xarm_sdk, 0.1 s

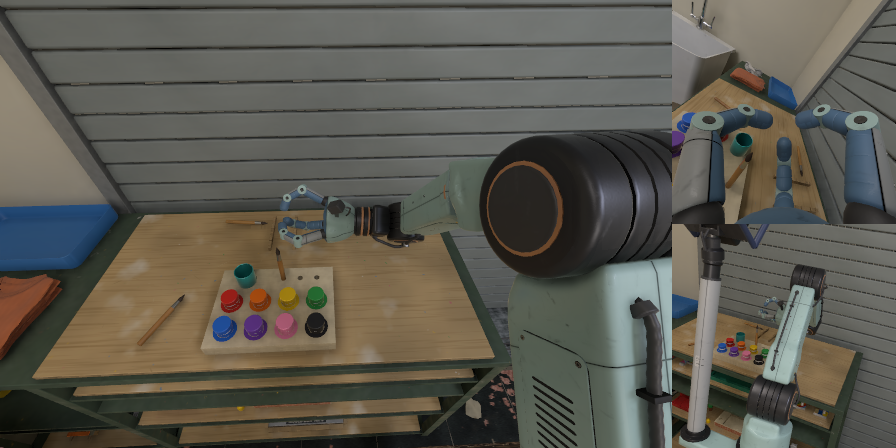R 481 299 247, 10 100 1, 99 -10 5, 29, tips 0 -22 133, 19 11 133, -19 11 132. Base. Camera 63 206 622, 73 -3 -69, -5 -100 0
arm.set_servo_cartesian([481.4, 298.6, 246.9, 82.5, -87.3, -178.2])
arm.set_gripper_position(172)
arm.move_thumb(0.0, -22.3, 133.0)
arm.move_index(19.4, 11.2, 133.0)
arm.move_middle(-19.3, 11.3, 132.4)
base.move(0.0, 0.0, 0.0)

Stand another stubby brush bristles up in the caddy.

arm.set_servo_cartesian([481.4, 298.8, 246.9, 82.7, -87.3, -178.4])
arm.set_gripper_position(173)
arm.move_thumb(0.0, -22.1, 132.6)
arm.move_index(19.3, 11.1, 133.0)
arm.move_middle(-19.4, 11.3, 132.3)
base.move(0.0, 17.5, 0.0)
